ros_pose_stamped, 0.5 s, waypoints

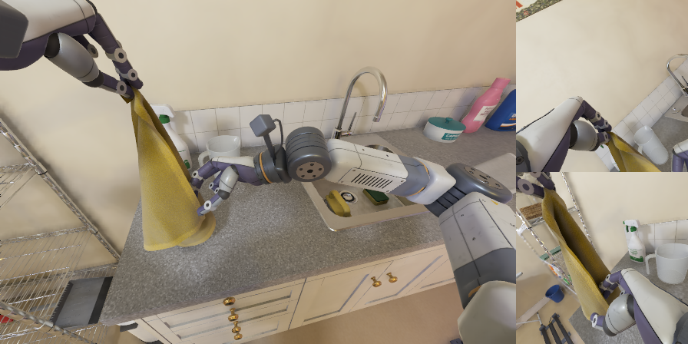R 413 45 223, -33 75 -57, 91 41 0, 34, tips 15 22 124, 24 71 125, 6 72 125, -10 41 66, -22 39 60. L 449 102 432, 61 -21 -77, -72 25 -64, 0, tips 15 -38 126, 25 -50 126, 8 -51 127, -10 -43 56, -22 -42 51. Base. Head -11 39. Camera 134 -17 506, 76 -16 -63, -20 -98 0
right_pose: {position: {x: 0.4133, y: 0.0446, z: 0.2226}, orientation: {x: -0.483, y: -0.743, z: -0.253, w: 0.388}}
right_gripper: {position: 0.0338}
right_thumb: {thumb_x: 0.0149, thumb_y: 0.0225, thumb_z: 0.1243}
right_index: {index_x: 0.0237, index_y: 0.0709, index_z: 0.1253}
right_middle: {middle_x: 0.0062, middle_y: 0.0716, middle_z: 0.1251}
right_ring: {ring_x: -0.0097, ring_y: 0.0407, ring_z: 0.0660}
right_little: {little_x: -0.0215, little_y: 0.0393, little_z: 0.0599}
left_pose: {position: {x: 0.4487, y: 0.1020, z: 0.4320}, orientation: {x: -0.544, y: 0.766, z: -0.277, w: 0.200}}
left_gripper: {position: 0.0000}
left_thumb: {thumb_x: 0.0145, thumb_y: -0.0377, thumb_z: 0.1257}
left_index: {index_x: 0.0247, index_y: -0.0501, index_z: 0.1257}
left_middle: {middle_x: 0.0083, middle_y: -0.0510, middle_z: 0.1274}
left_ring: {ring_x: -0.0102, ring_y: -0.0433, ring_z: 0.0558}
left_little: {little_x: -0.0219, little_y: -0.0419, little_z: 0.0511}
base: {forward: 0.0000, left: 0.0000, turn_left: 0.000}
head: {pan: -0.201, tilt: 0.680}

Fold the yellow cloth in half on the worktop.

right_pose: {position: {x: 0.4132, y: 0.0356, z: 0.1833}, orientation: {x: -0.410, y: -0.786, z: -0.214, w: 0.411}}
right_gripper: {position: 0.0339}
right_thumb: {thumb_x: 0.0150, thumb_y: 0.0223, thumb_z: 0.1243}
right_index: {index_x: 0.0239, index_y: 0.0706, index_z: 0.1255}
right_middle: {middle_x: 0.0062, middle_y: 0.0718, middle_z: 0.1251}
right_ring: {ring_x: -0.0097, ring_y: 0.0409, ring_z: 0.0660}
right_little: {little_x: -0.0213, little_y: 0.0393, little_z: 0.0600}
left_pose: {position: {x: 0.4489, y: 0.1021, z: 0.4320}, orientation: {x: -0.544, y: 0.766, z: -0.277, w: 0.200}}
left_thumb: {thumb_x: 0.0166, thumb_y: -0.0577, thumb_z: 0.1189}
left_index: {index_x: 0.0217, index_y: -0.0418, index_z: 0.1228}
left_middle: {middle_x: 0.0053, middle_y: -0.0402, middle_z: 0.1219}
left_ring: {ring_x: -0.0102, ring_y: -0.0430, ring_z: 0.0557}
left_little: {little_x: -0.0213, little_y: -0.0412, little_z: 0.0513}
